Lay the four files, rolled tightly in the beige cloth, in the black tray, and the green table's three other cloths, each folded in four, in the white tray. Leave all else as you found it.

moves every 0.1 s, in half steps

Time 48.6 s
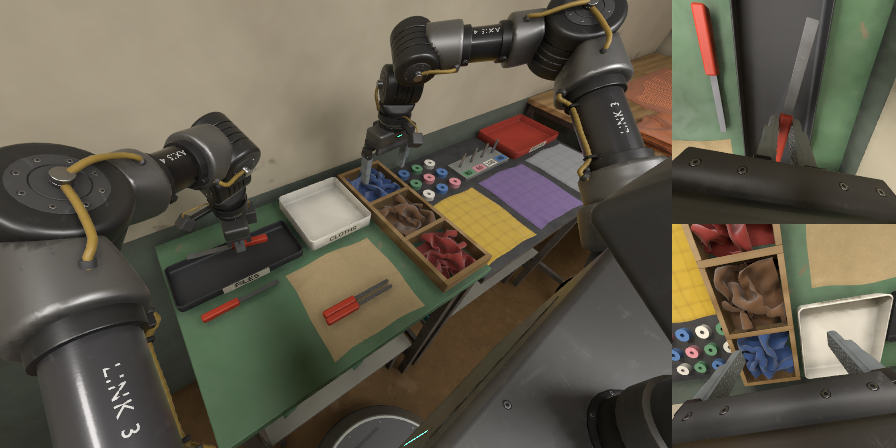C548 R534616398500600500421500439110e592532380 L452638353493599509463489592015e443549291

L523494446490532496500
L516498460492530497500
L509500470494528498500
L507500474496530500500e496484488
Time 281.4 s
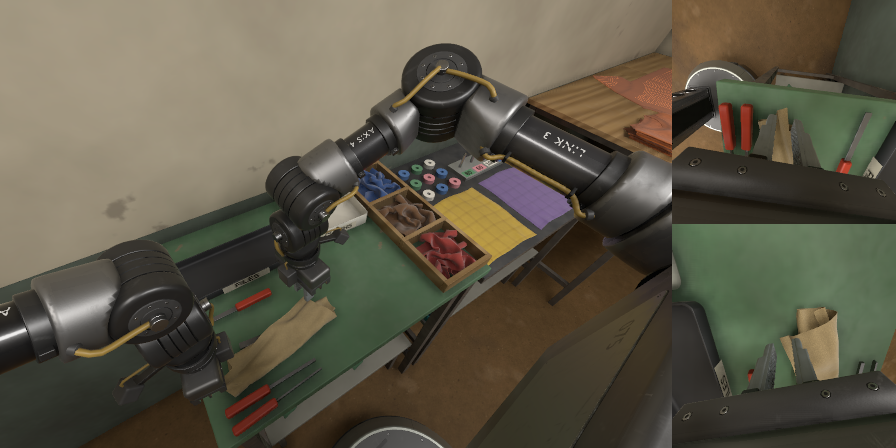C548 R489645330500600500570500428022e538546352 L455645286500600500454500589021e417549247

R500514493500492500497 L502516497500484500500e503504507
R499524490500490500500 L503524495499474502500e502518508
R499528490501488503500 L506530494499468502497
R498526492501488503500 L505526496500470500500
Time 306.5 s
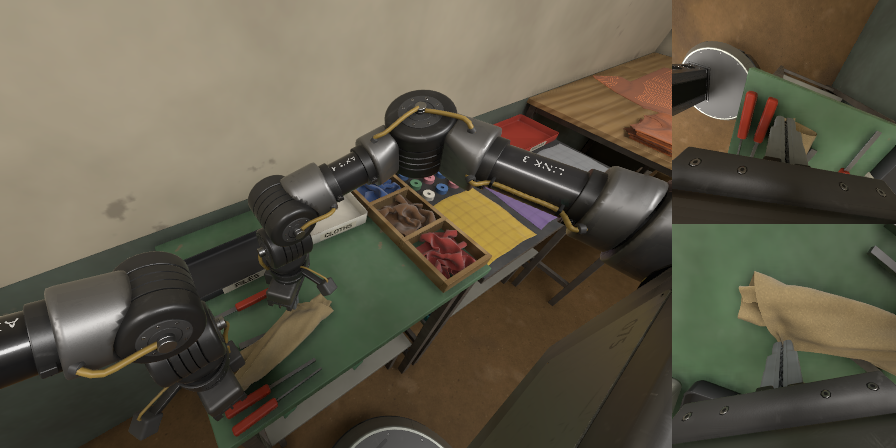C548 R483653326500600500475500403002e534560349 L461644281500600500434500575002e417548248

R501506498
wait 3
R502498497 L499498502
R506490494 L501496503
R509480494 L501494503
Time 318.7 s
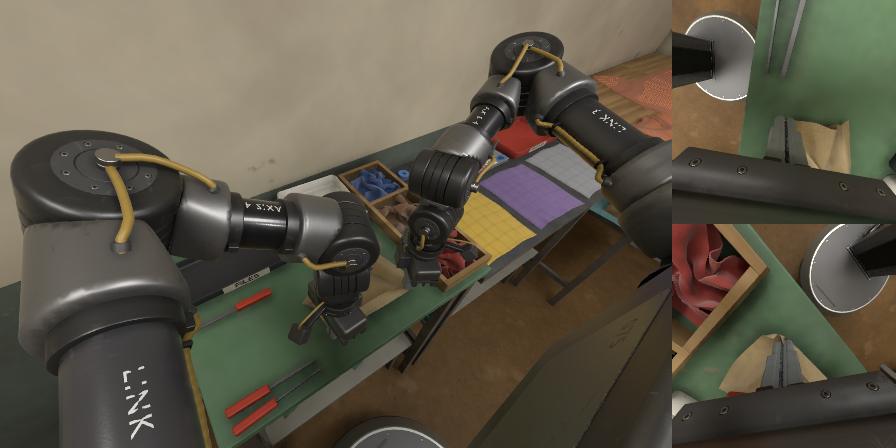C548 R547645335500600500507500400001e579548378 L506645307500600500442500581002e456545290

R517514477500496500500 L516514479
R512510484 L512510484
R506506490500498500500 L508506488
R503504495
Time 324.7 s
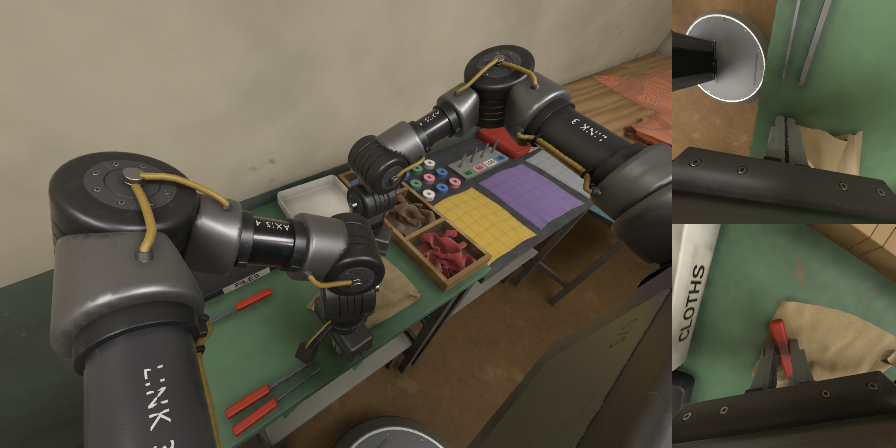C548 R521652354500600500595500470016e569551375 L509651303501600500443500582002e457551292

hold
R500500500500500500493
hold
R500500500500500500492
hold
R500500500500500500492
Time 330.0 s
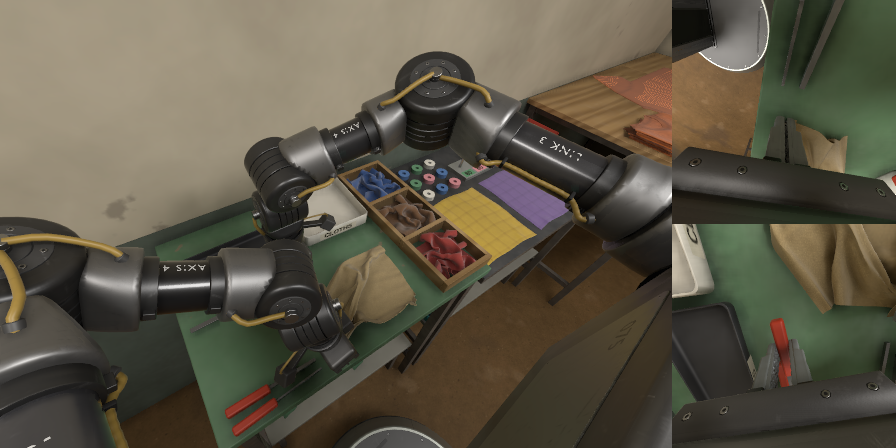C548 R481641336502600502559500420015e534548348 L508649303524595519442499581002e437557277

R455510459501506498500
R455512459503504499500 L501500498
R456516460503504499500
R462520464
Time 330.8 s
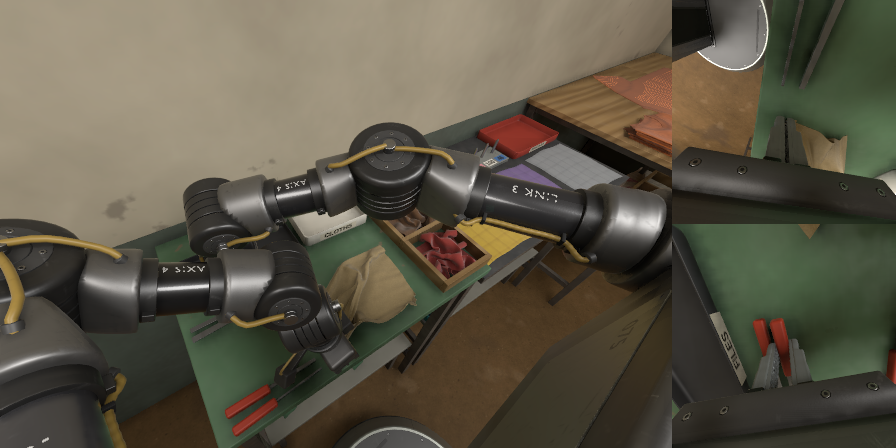C548 R465647322503600504555502417015e520563327 L508649303524595519442499581002e437557277

R507522504e502534494
R503516499
R501510498
R501506498
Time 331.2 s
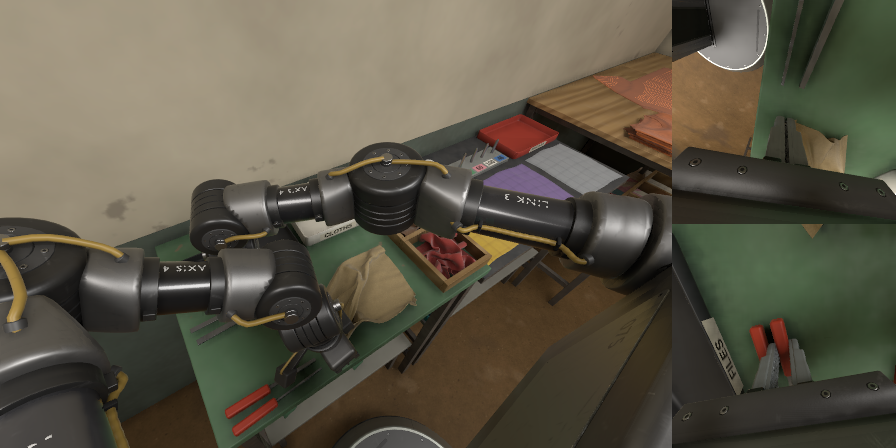C548 R466652323504600504555501417015e521568327 L509649303524595519442499581002e437557277

hold
hold
R500500500500500500500
hold
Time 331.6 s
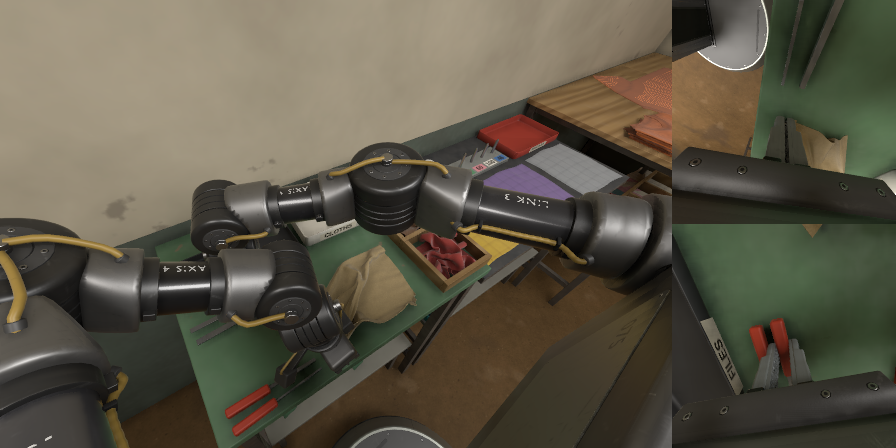C548 R466652323504600504555501417015e521568327 L509649303524595519442499581002e437557277

hold
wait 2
R503502499501500498506
hold
R503502499498500499510
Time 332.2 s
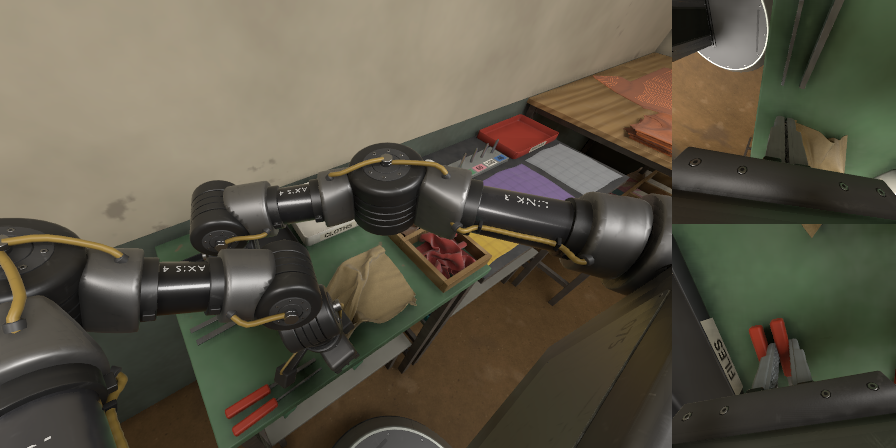C548 R466652323504600504555501417015e521568327 L509649303524595519442499581002e437557277

R503502499498500499503
R500498500500500500494
R500488500499500502500
R500478500498500503500
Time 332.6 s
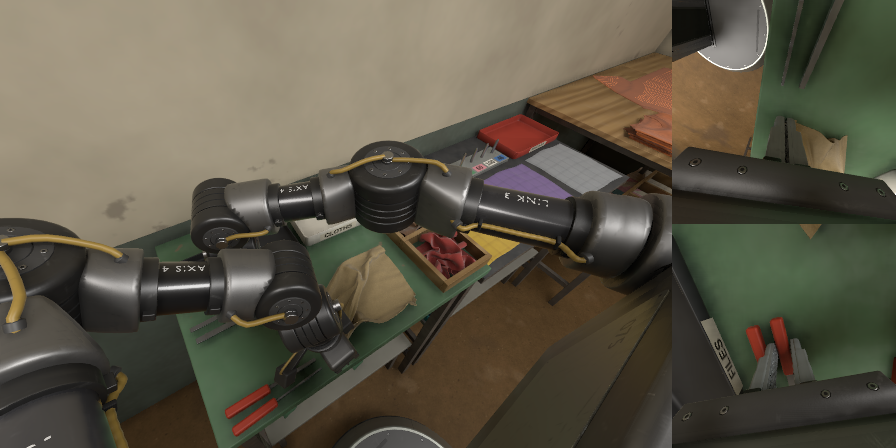C548 R466650323504600503555500417019e521568328 L508649303524595519442499581002e437557277

R503472502497500505500e513474532
R508468503494500506500e516464541
R517472506e518466542
R528480508e521474542
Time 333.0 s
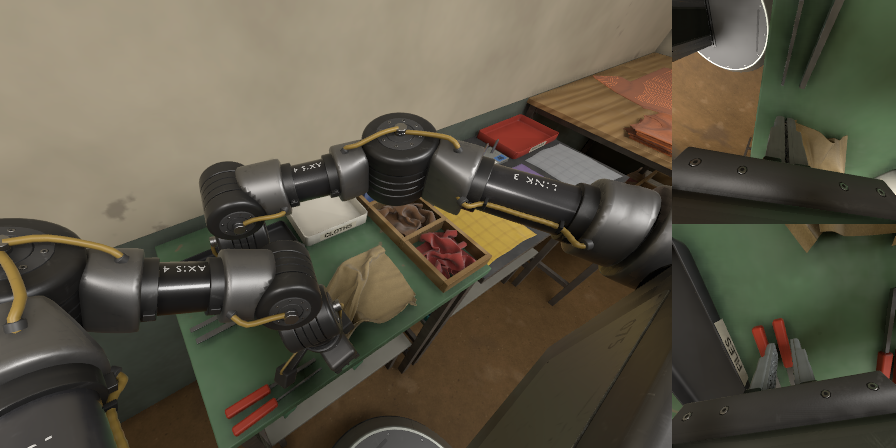C548 R469645324501600500555500417019e524562336 L509649303524595519442499581002e437557277

R545484515e532468554 L500500500497500501500
R563484521e545458564 L500500500496500502500
R577486525500498500500e553450569 L502500501497500505500
R590488527e558446565 L503500502497500505500
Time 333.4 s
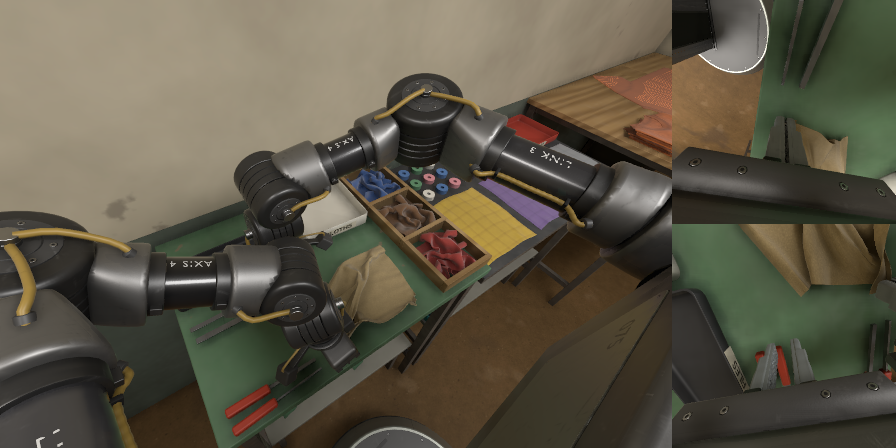C548 R483642328500600501556500417019e533553348 L509649303522596517442499581002e439556279

R599488527500498500500e565448565 L502498501497500505500
R601492527498498499500e569466563 L500500500497502505500
R596494524498496499500e569482559 L500500500494502506500
R595496523e568488553 L502500501494500506500
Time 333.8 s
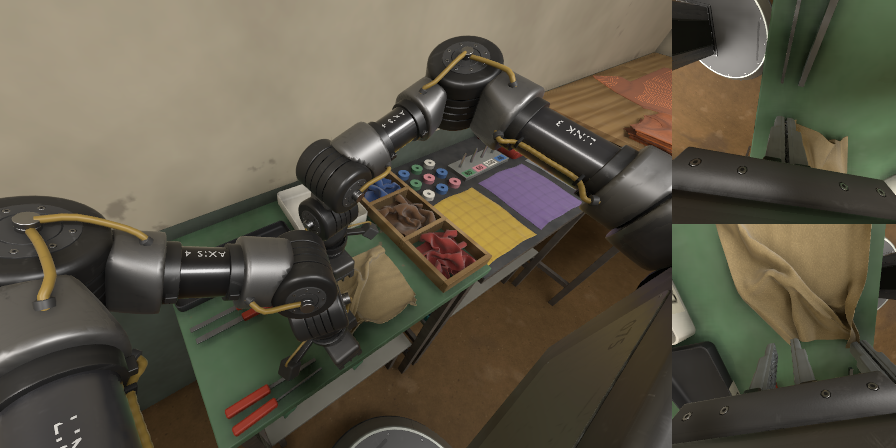C548 R504640333500600500557500418019e548545361 L509649304519597513442500582002e442554281

R591498518 L503500502496500507500
R590500512498498499503 L502500501495500508500
R594506508 L503500499492500509500
R601510505501498498500 L503500499491500511500
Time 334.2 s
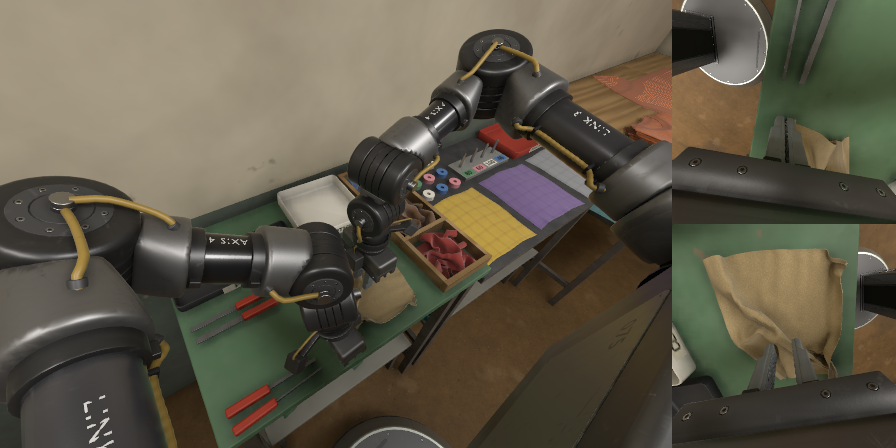C548 R523641335500600500558500419022e562545371 L509649304513599509442500582002e447552285

R603512502501496498500 L503500502491500513500
R603514499 L502498501491500513500
R595514496 L502498501490500512500
R581514495500498500500e549508520 L502500501491500511500
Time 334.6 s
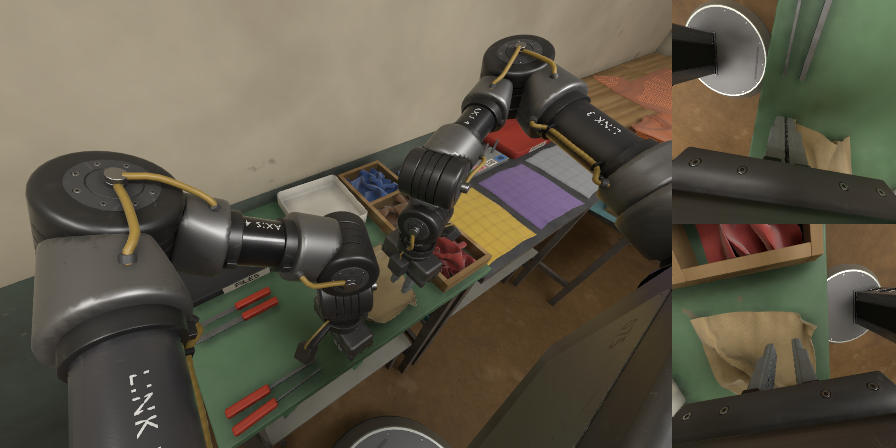C548 R544643335500600500560500420022e575548377 L510649304503600502442500582002e455550290

R560510495500498500503 L503500499495500508500
R537506498 L501500498497500505500
R517502499
R506500499
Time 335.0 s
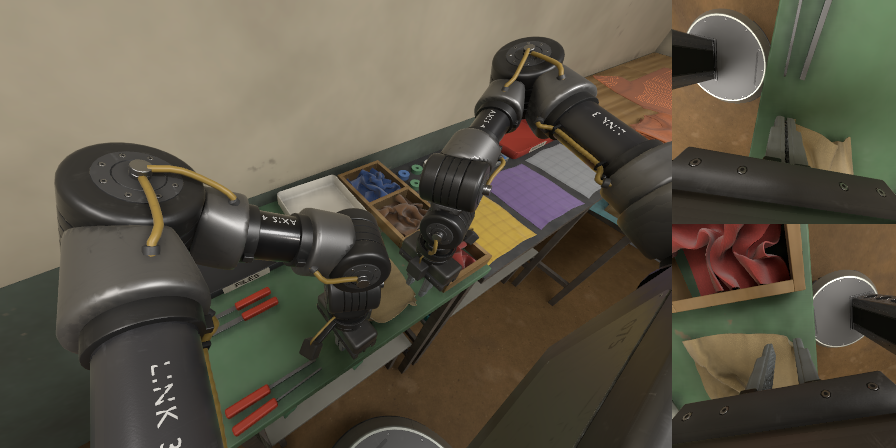C548 R551645334500600500560500420025e581549379 L510649304500600500442500582002e459549292

R500500500 L500500500
hold
hold
hold
R499500494500500500504
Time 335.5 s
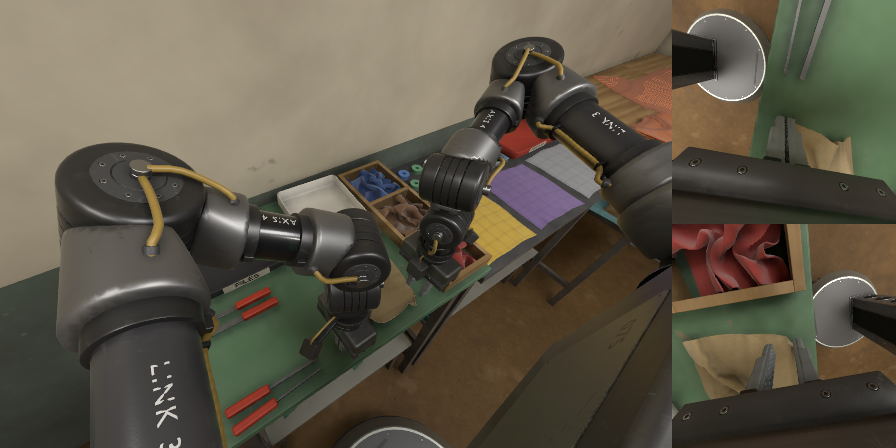C548 R551645334501600500560500420025e581549379 L510649304500600500442500582002e459549292

R500502488500502500510
R499504483
R500506481500502500508
R500504481499504502500
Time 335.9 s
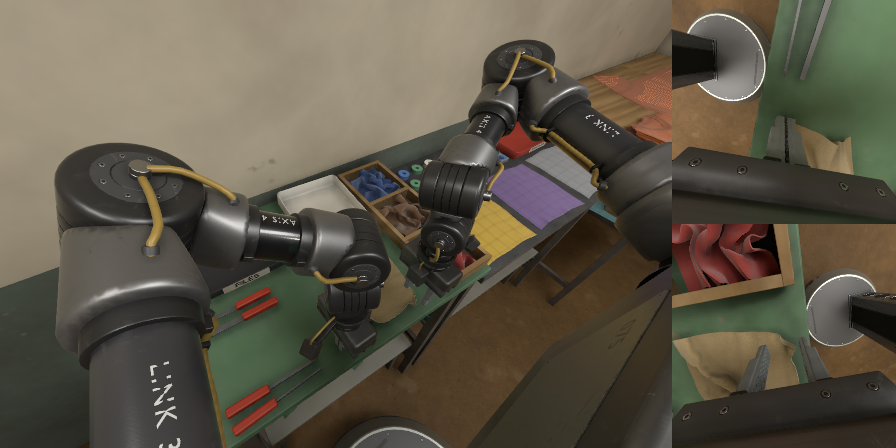C548 R551646331501600500559500419040e578550378 L510649304500600500442500582002e459549292

R500504486
R500502493
hold
hold
R498508499
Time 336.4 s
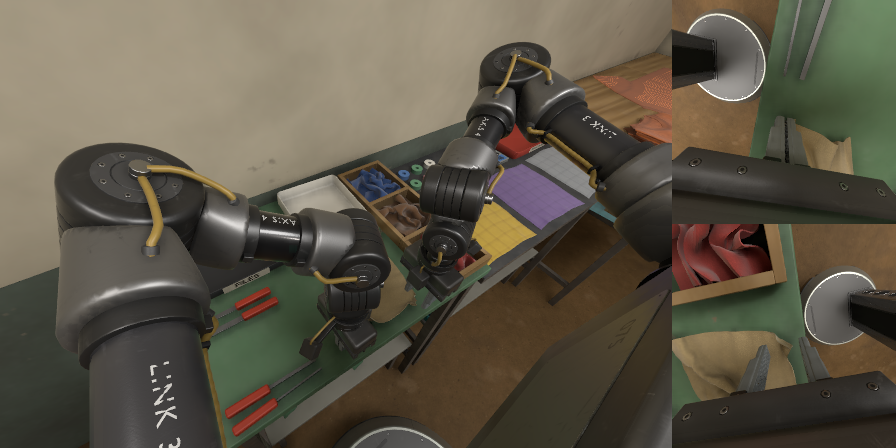C548 R551646329500600500558500419040e576551378 L510649304500600500442500582002e459549292

R499516497501500498497
R499524497
R497524498500502500496
R498518499
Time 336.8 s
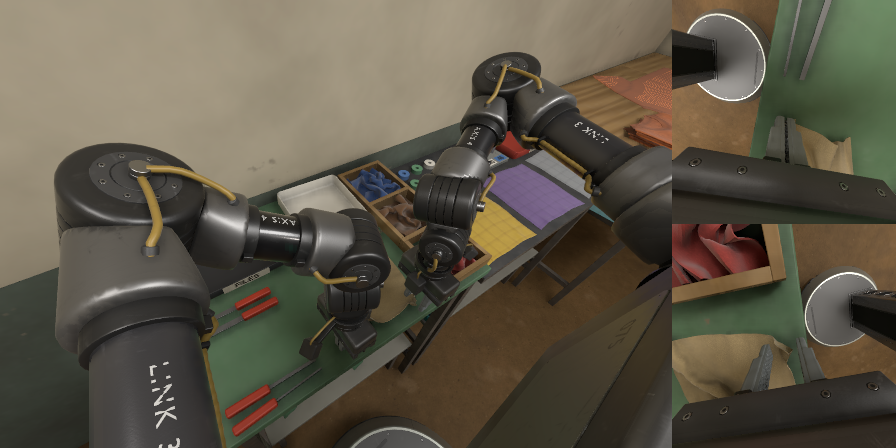C548 R551650329501600500558500418033e575555377 L510649304500600500442500582002e459549292

R500510500
R500504500
hold
R498500499500500500493
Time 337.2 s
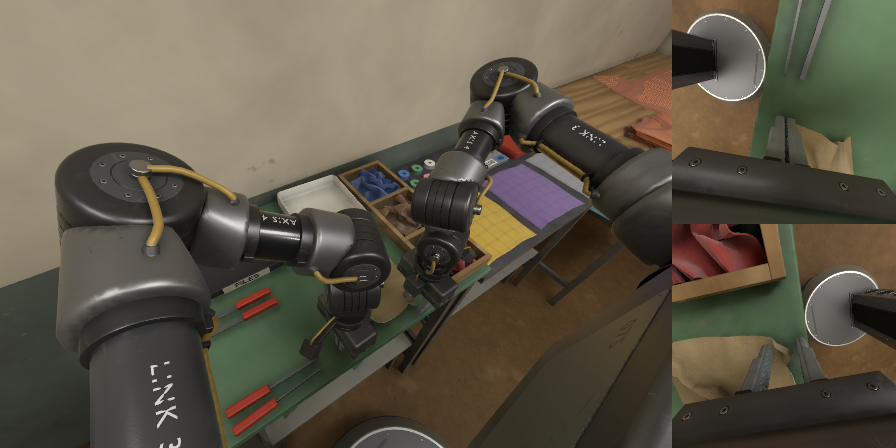C548 R550652329500600500557500418033e575556377 L510649304500600500442500582002e459549292

hold
R500500500500500500493
hold
R500498500500500500492
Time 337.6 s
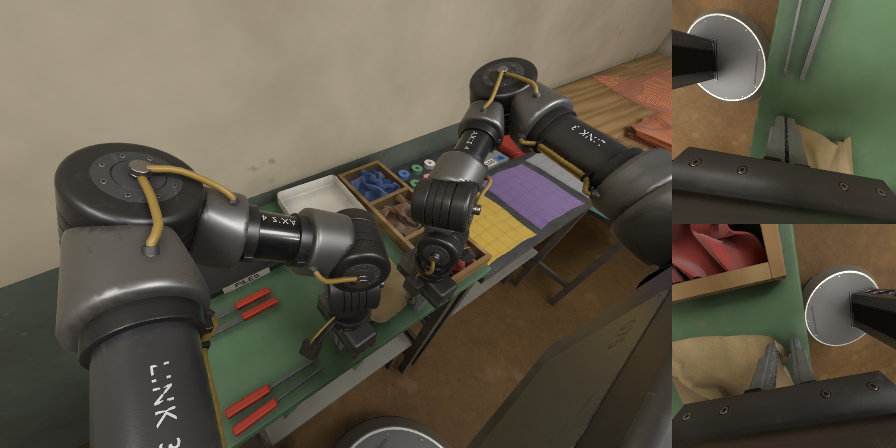C548 R550652329500600500557500418019e575556377 L510649304500600500442500582002e459549292

hold
R499500502
hold
hold
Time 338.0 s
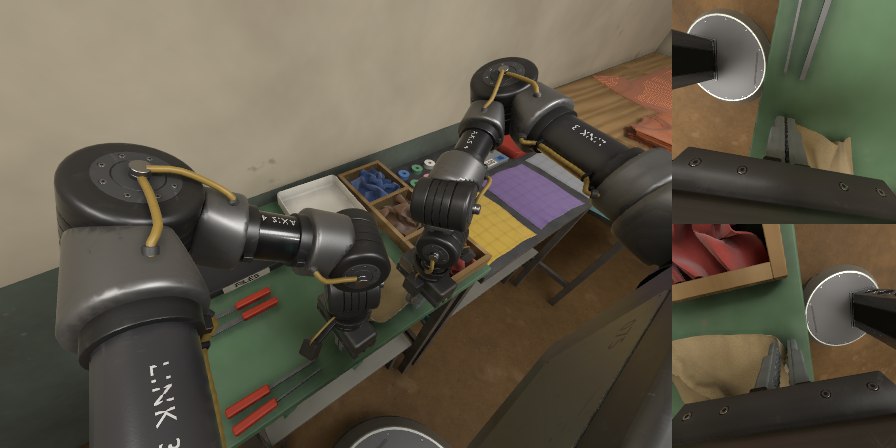C548 R550652329500600500557500418011e575556377 L510649304500600500442500582002e459549292

hold
R500500500500500500497
R500500500500500500497
R500500500500500500497
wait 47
R500500500500500500495
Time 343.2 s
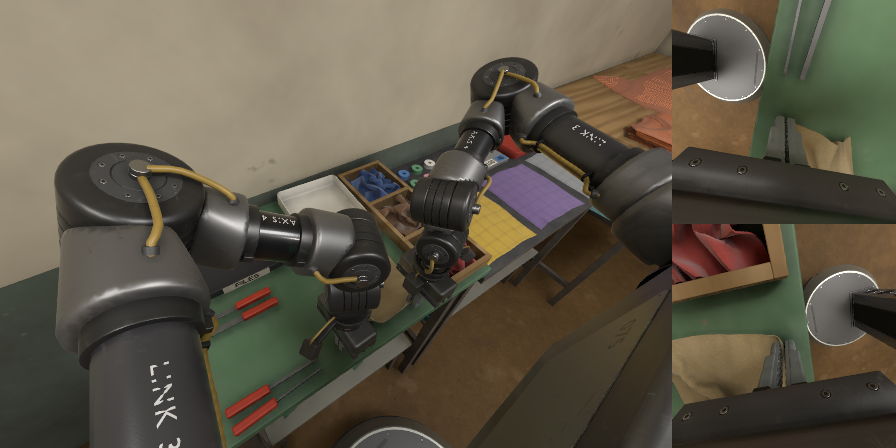C548 R550652329500600500557500418006e575556378 L510649304500600500442500582002e459549292

hold
hold
hold
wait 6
R498488503 L497492501
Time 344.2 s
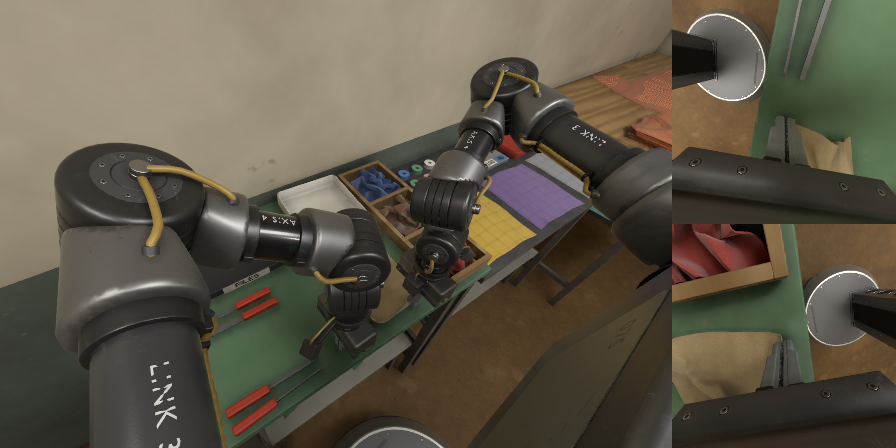C548 R550652329500600500557500418002e575556378 L510649304500600500442500582002e459549292

R496476507 L493482503
R491464513500498500500 L488470507
R486456517 L487462509
R485452519 L486458510
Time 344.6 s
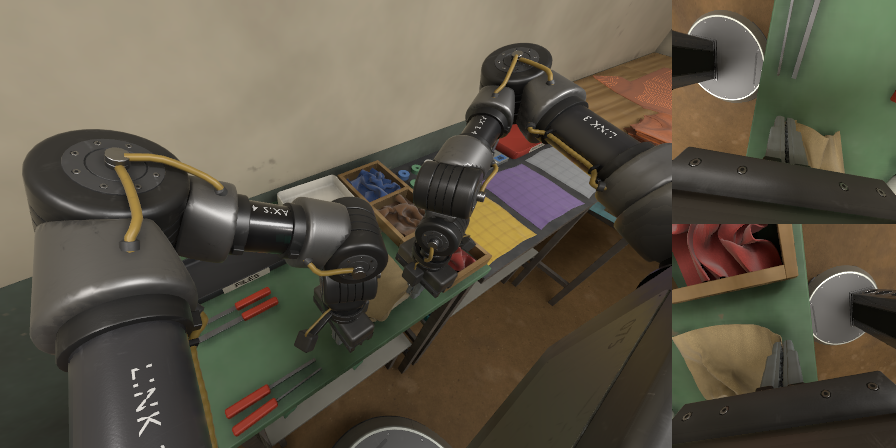C548 R548645332500600500558500419002e578550378 L508643305500600500442500582002e457544291

R485450519 L484456514
R485450524e520448499 L482456517e493458486
R481448526 L479452522
R480446528 L478450524
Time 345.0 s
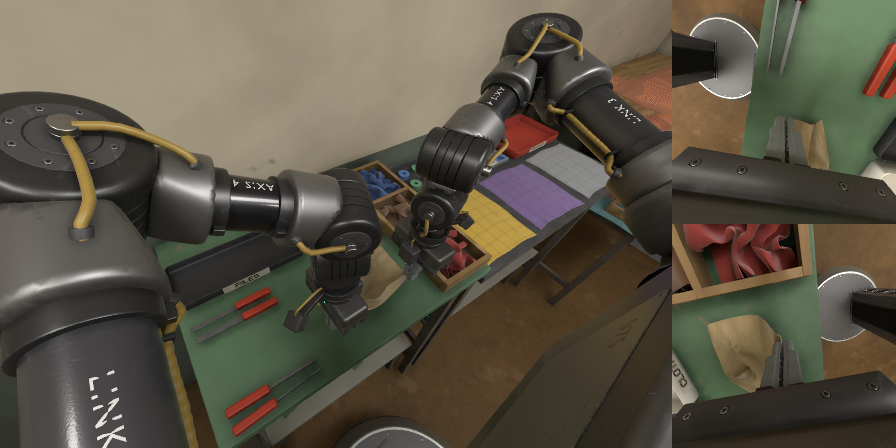C548 R545634337500600500558500419002e582539378 L504634309500600500442500582002e455536287

R479444529 L476446527
R478444531 L473446530
R475444532 L472444532
R477446533e515452488 L472446532
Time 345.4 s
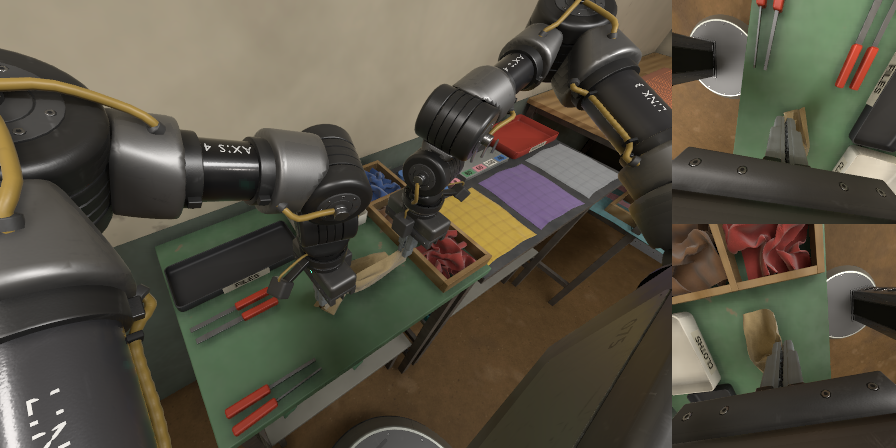C548 R541622343500600500558500419002e586530376 L499622315500600500442500582002e453528283

R476446534e512440481 L471448534
R473448535e509448482 L471450534
R472450537e507460485 L471450534
R469450542 L467448541
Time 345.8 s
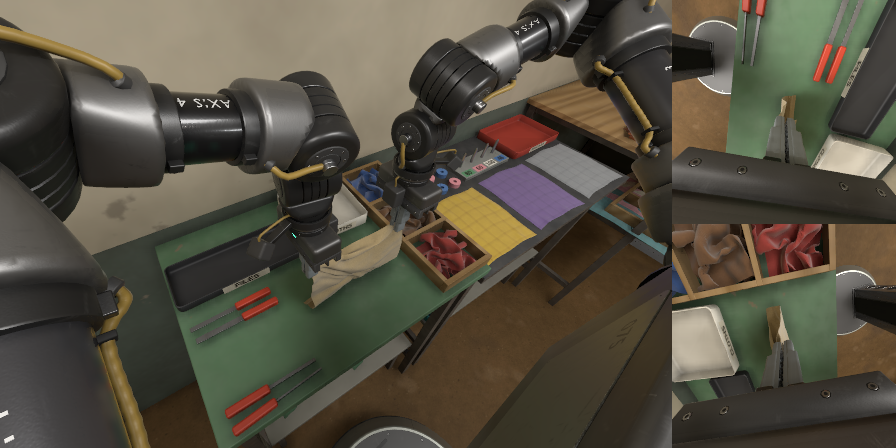C548 R535611351500600500558500419002e588520373 L493611323500600500442500582002e453521280

R465446547 L464448546
R463446550e493466481 L462448549
R460448551e487456473 L460448551
R464454546502500501500e482460472 L464454546
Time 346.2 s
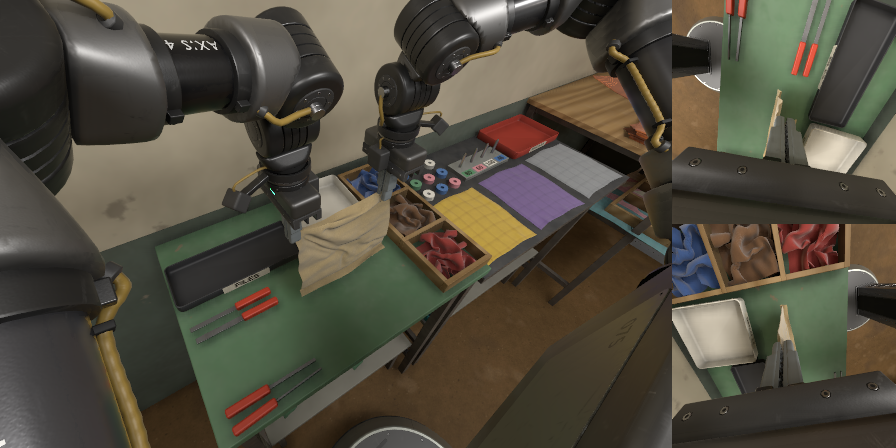C548 R528600362501600499558499419002e586512369 L485600333501600500442501582002e457515280

R470458540 L468458539
R478470531 L474470529
R484480521 L484480521
R491490511 L492490512
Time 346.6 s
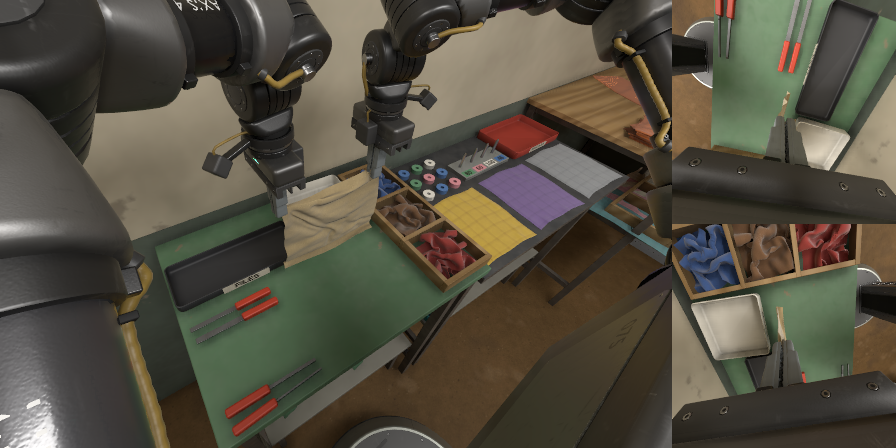C548 R523594368500600500558500419002e583509365 L480594339501600500442501582002e461512281

hold
hold
hold
hold
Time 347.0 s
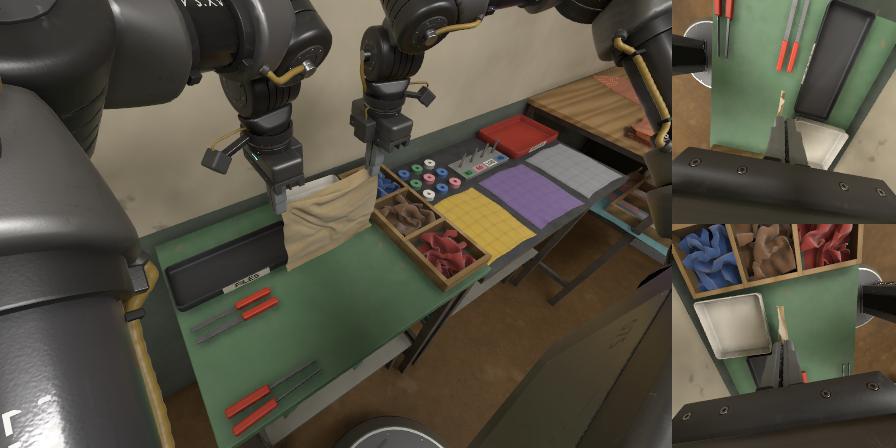C548 R522593369500600500558500419002e583508365 L479593340500600500442500582002e462512281

hold
hold
hold
hold
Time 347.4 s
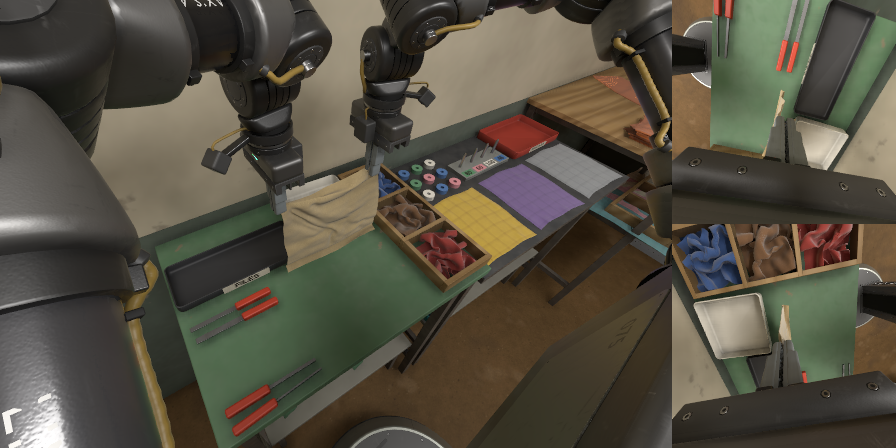C548 R522593369500600500558500419002e583508365 L479593340500600500442500582002e462512281

hold
hold
hold
hold
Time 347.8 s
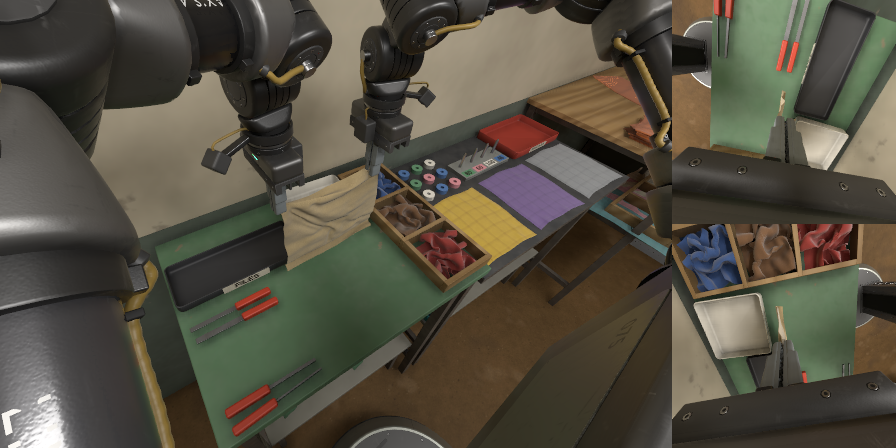C548 R522593369500600500558500419002e583508365 L479593340500600500442500582002e462512281

hold
hold
hold
hold
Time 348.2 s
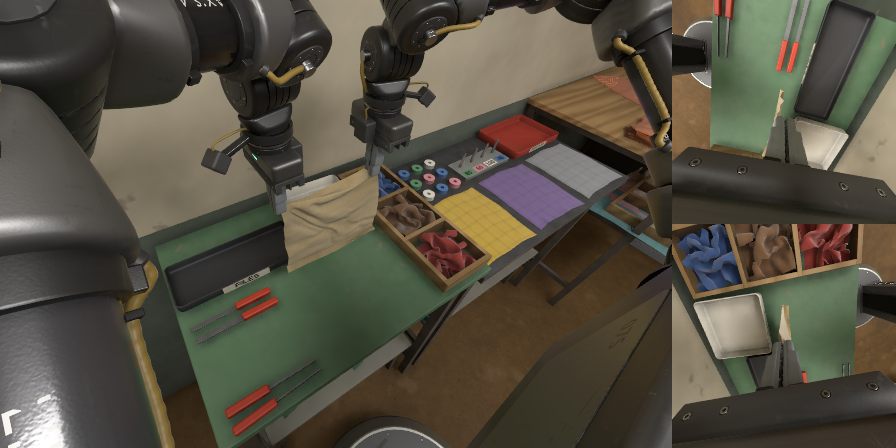C548 R522593369500600500558500419002e583508365 L479593340500600500442500582002e462512281

hold
hold
hold
hold
